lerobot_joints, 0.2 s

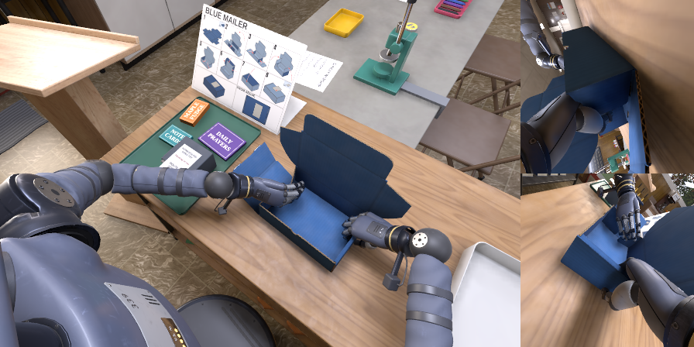R joints 44 27 -47 73 84 -74 -72, 553 -105 25, 7 7 -100, -11 99 6, 4, tips 16 45 120, 21 64 124, 4 65 123, -13 66 121, -28 67 109. L joints 15 44 -47 110 10 -24 -42, 540 136 44, 88 9 -46, -8 100 5, 0, tips 19 -52 118, 23 -65 123, 4 -61 121, -12 -81 122, -28 -83 109. Torso joints 719. Base. Camera 213 -135 794, 34 41 -85, 73 -68 -4
{"right_j1.pos": 44.3, "right_j2.pos": 27.0, "right_j3.pos": -47.2, "right_j4.pos": 73.5, "right_j5.pos": 83.7, "right_j6.pos": -73.7, "right_j7.pos": -72.2, "right_grip.pos": 5, "right_thumb_x.pos": 16.0, "right_thumb_y.pos": 44.9, "right_thumb_z.pos": 120.2, "right_index_x.pos": 21.3, "right_index_y.pos": 63.9, "right_index_z.pos": 123.9, "right_middle_x.pos": 4.0, "right_middle_y.pos": 64.8, "right_middle_z.pos": 123.3, "right_ring_x.pos": -12.7, "right_ring_y.pos": 66.3, "right_ring_z.pos": 120.7, "right_little_x.pos": -27.7, "right_little_y.pos": 66.7, "right_little_z.pos": 109.1, "left_j1.pos": 15.4, "left_j2.pos": 43.6, "left_j3.pos": -47.4, "left_j4.pos": 110.2, "left_j5.pos": 10.3, "left_j6.pos": -23.8, "left_j7.pos": -42.0, "left_grip.pos": 0, "left_thumb_x.pos": 19.4, "left_thumb_y.pos": -52.3, "left_thumb_z.pos": 118.3, "left_index_x.pos": 22.6, "left_index_y.pos": -65.0, "left_index_z.pos": 123.4, "left_middle_x.pos": 3.6, "left_middle_y.pos": -61.2, "left_middle_z.pos": 120.8, "left_ring_x.pos": -12.3, "left_ring_y.pos": -80.7, "left_ring_z.pos": 121.9, "left_little_x.pos": -27.6, "left_little_y.pos": -83.1, "left_little_z.pos": 109.4, "t1.pos": 719.3, "forward.pos": 0.0, "left.pos": 0.0, "turn_left.pos": 0.0}

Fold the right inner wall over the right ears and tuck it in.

{"right_j1.pos": 38.7, "right_j2.pos": 30.2, "right_j3.pos": -44.3, "right_j4.pos": 80.5, "right_j5.pos": 83.5, "right_j6.pos": -65.9, "right_j7.pos": -77.8, "right_grip.pos": 0, "right_thumb_x.pos": 18.2, "right_thumb_y.pos": 60.1, "right_thumb_z.pos": 112.6, "right_index_x.pos": 20.1, "right_index_y.pos": 52.4, "right_index_z.pos": 119.9, "right_middle_x.pos": 4.1, "right_middle_y.pos": 60.7, "right_middle_z.pos": 122.2, "right_ring_x.pos": -12.7, "right_ring_y.pos": 64.8, "right_ring_z.pos": 120.8, "right_little_x.pos": -27.8, "right_little_y.pos": 65.7, "right_little_z.pos": 108.5, "left_j1.pos": 14.9, "left_j2.pos": 43.2, "left_j3.pos": -47.2, "left_j4.pos": 109.5, "left_j5.pos": 9.5, "left_j6.pos": -23.1, "left_j7.pos": -42.2, "left_grip.pos": 0, "left_thumb_x.pos": 21.8, "left_thumb_y.pos": -73.3, "left_thumb_z.pos": 104.6, "left_index_x.pos": 21.3, "left_index_y.pos": -50.1, "left_index_z.pos": 118.0, "left_middle_x.pos": 5.0, "left_middle_y.pos": -51.8, "left_middle_z.pos": 115.5, "left_ring_x.pos": -12.3, "left_ring_y.pos": -80.6, "left_ring_z.pos": 121.8, "left_little_x.pos": -27.4, "left_little_y.pos": -83.5, "left_little_z.pos": 109.0, "t1.pos": 719.1, "forward.pos": 0.0, "left.pos": 0.0, "turn_left.pos": 0.0}
